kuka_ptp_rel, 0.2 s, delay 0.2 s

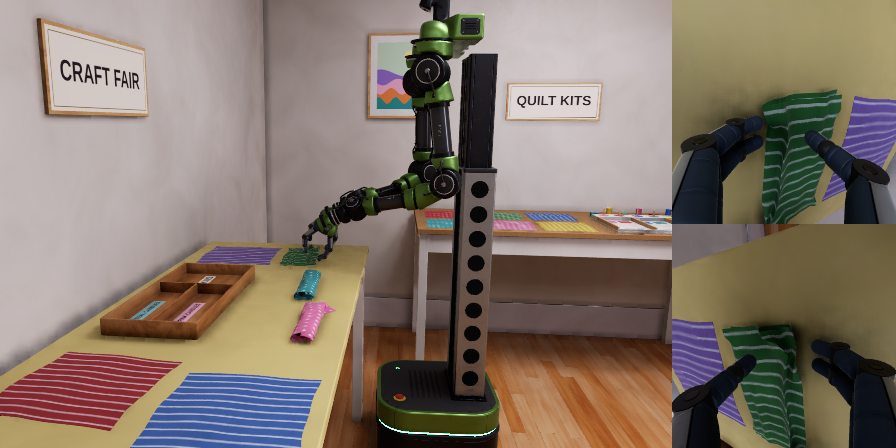R joints -34 -10 89 -62 -35 -107, 491 -52 840, 42 0 -91, -91 1 -42, 60, tips 0 -39 145, 12 37 146, -12 38 147. L joints -16 -16 94 -47 -21 -127, 491 153 841, 42 0 -91, 91 2 42, 44, tips 0 31 145, 12 -30 146, -12 -30 146. Torso joints 749. Base. Camera 251 2167 1326, 8 -98 -18, -100 -8 1

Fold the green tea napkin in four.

R: PTP_REL {A1 -0.44, A2 -0.74, A3 1.71, A4 0.91, A5 -0.86, A6 -1.05}
R: GRIP(60.4)
L: PTP_REL {A1 -0.22, A2 -0.68, A3 1.45, A4 1.04, A5 -0.70, A6 -1.08}
L: GRIP(44.8)
